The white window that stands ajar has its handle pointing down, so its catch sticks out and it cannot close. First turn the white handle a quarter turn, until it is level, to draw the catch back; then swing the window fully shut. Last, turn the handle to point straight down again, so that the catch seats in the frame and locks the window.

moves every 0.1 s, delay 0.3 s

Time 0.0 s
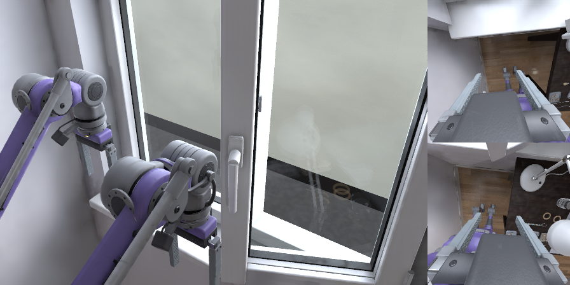C534 R483659375500600500583500444080e429627295 L424659445500600500583500444080e377645376

hold
R500500501502500498500
R501500502504500495500
R502499503507501491500
R504498505510502488500
R504498506512501487500
R505497506512501486500
R506496506513501486500
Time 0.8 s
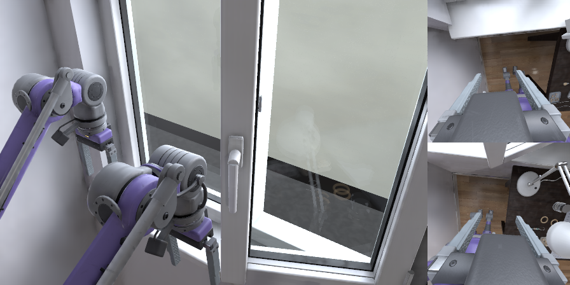C534 R484659376510599508582496443080e427626291 L424659445500600500583500444080e377645376

R506495507513501487500
R506494506513501487500
R506494506514500487500
R505492506515500488500
R505491506515500488495
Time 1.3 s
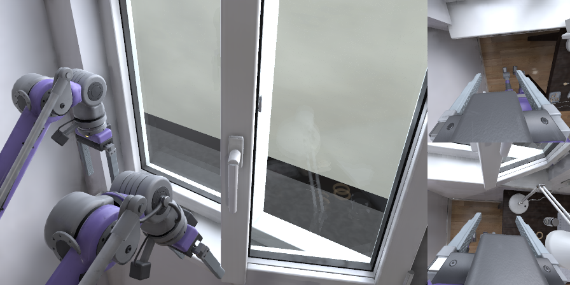C534 R487657379534589529579490440080e419626276 L424659445500600500583500444080e377645376

R505491507515499488500
R505490507515499489489
R505489506515499489500
R505488505515498489495
R504487505515497490500
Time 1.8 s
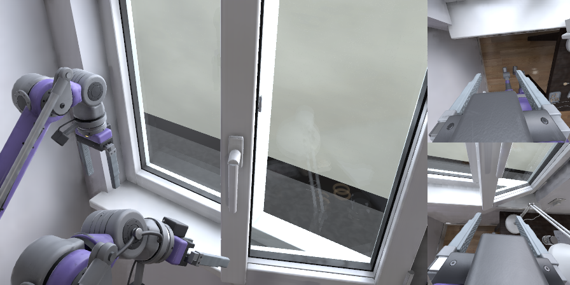C534 R490652383552569551577489437072e413628262 L424659445500600500583500444080e377645376

R504486505516497490494
R503485505516496490500
R503485504516495490494
R503485505515494491500
R503485506514492492500
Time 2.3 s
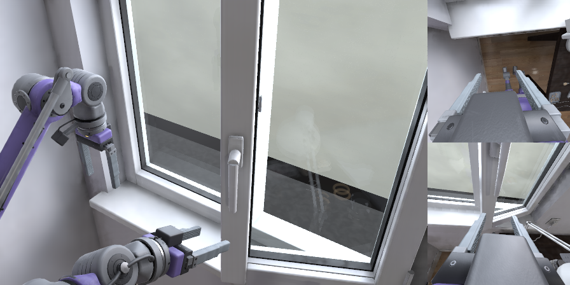C534 R492646385559543568578492437058e407632253 L424659445500600500583500444080e377645376

R504484506513490493500
R504488506510489495500
R504492507507487497500
R507495508505485499497
R509498508502484502500
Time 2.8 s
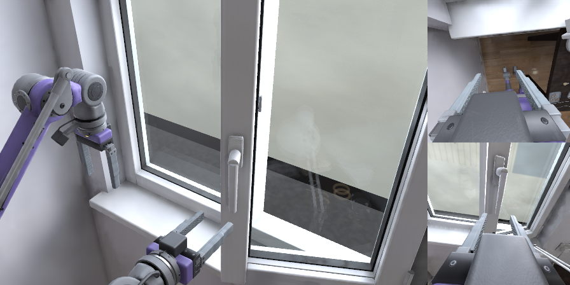C534 R494637388552512584585495448052e398634253 L424659445500600500583500444080e377645376

R508500506499487503500
R506501503498491503500
R503501500
hold
hold
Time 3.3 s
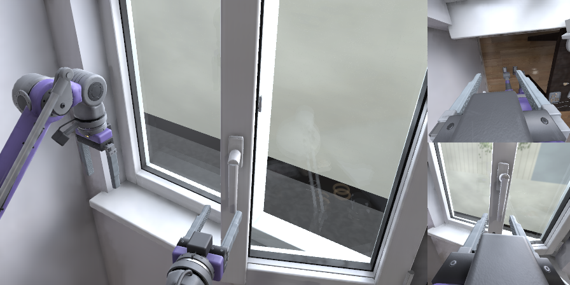C534 R497636392530508595595498470049e396630268 L424659446500600500583500444080e377645376

hold
R504501510
R508502520
R511503528
R511503531500500500487
R508503525
